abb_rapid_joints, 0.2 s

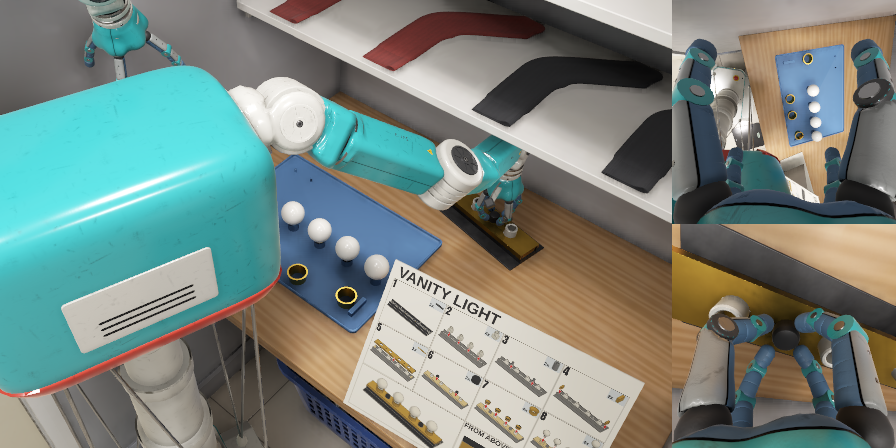R joints -25 52 36 47 59 -74 -48, 20 -790 52, -2 0 -100, 96 -28 -2, 29, tips 0 -21 123, 22 0 123, 0 22 123, -21 0 123. L joints 153 18 -97 99 130 -52 -113, 272 -141 510, 32 -19 -93, 78 -50 37, 126, tips 0 73 123, 73 0 123, 0 -73 123, -73 0 123. Torso joints 650. Base. Camera -698 70 1157, 58 -36 -73, -51 -86 2
T_ROB_R: MoveAbsJ [-24.6,51.7,36.4,47.3,58.9,-73.9,-48.3], vmax, fine, tool0;
T_ROB_R: g_MoveTo 29.4;
T_ROB_R: Set_thumb [0.0,-21.1,122.8];
T_ROB_R: Set_index [21.7,0.0,123.1];
T_ROB_R: Set_middle [0.0,21.6,123.1];
T_ROB_R: Set_ring [-21.2,0.0,123.2];
T_ROB_L: MoveAbsJ [152.7,17.7,-97.3,98.8,130.0,-52.2,-112.8], vmax, fine, tool0;
T_ROB_L: g_MoveTo 126.1;
T_ROB_L: Set_thumb [0.0,72.7,123.1];
T_ROB_L: Set_index [72.8,0.0,123.1];
T_ROB_L: Set_middle [0.0,-72.8,123.1];
T_ROB_L: Set_ring [-72.8,0.0,123.1];
Set_torso [650.3];
Set_base [0.0,0.0,0.0];

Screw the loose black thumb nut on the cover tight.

T_ROB_R: MoveAbsJ [-24.5,51.8,36.0,47.1,58.9,-73.8,-49.3], vmax, fine, tool0;
T_ROB_R: g_MoveTo 29.6;
T_ROB_R: Set_thumb [0.0,-21.0,122.8];
T_ROB_R: Set_index [21.8,0.0,123.0];
T_ROB_R: Set_middle [0.0,21.0,123.1];
T_ROB_R: Set_ring [-20.5,0.0,123.1];
